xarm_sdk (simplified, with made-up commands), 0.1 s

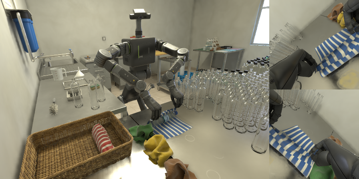R 541 -288 84, 3 4 -100, 98 18 4, 0, tips 17 47 122, 27 55 126, 3 51 124, -13 47 122, -28 49 110. L 523 -81 84, 2 0 -100, -100 5 -2, 0, tips 14 -50 120, 19 -56 125, 3 -54 124, -13 -51 122, -28 -52 109. Base. Camera 1121 -832 604, -77 52 -38, 57 82 -4
right.set_servo_cartesian([541.1, -287.5, 84.3, 177.7, -1.7, 100.3])
right.set_gripper_position(0)
right.move_thumb(17.0, 47.2, 121.7)
right.move_index(26.9, 55.5, 126.3)
right.move_middle(3.1, 51.0, 123.8)
right.move_ring(-12.6, 47.3, 122.0)
right.move_little(-27.9, 49.0, 109.6)
left.set_servo_cartesian([522.9, -81.2, 83.5, -179.0, 0.0, -92.9])
left.set_gripper_position(0)
left.move_thumb(13.9, -50.2, 119.8)
left.move_index(19.2, -55.6, 125.0)
left.move_middle(3.5, -53.7, 123.9)
left.move_ring(-12.7, -50.5, 121.9)
left.move_little(-27.7, -52.3, 109.5)
base.move(0.0, 0.0, 0.0)

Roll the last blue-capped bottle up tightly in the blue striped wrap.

right.set_servo_cartesian([549.8, -288.4, 82.7, 177.6, -1.6, 100.2])
right.move_thumb(18.8, 68.5, 110.5)
right.move_index(19.6, 36.7, 118.1)
right.move_middle(4.2, 44.8, 120.6)
right.move_ring(-12.6, 47.2, 122.0)
right.move_little(-28.0, 49.0, 109.6)
left.set_servo_cartesian([528.4, -80.8, 82.3, -178.9, 0.1, -92.9])
left.move_thumb(18.7, -67.1, 111.0)
left.move_index(19.5, -39.1, 117.9)
left.move_middle(4.6, -48.7, 121.8)
left.move_little(-27.7, -52.2, 109.5)
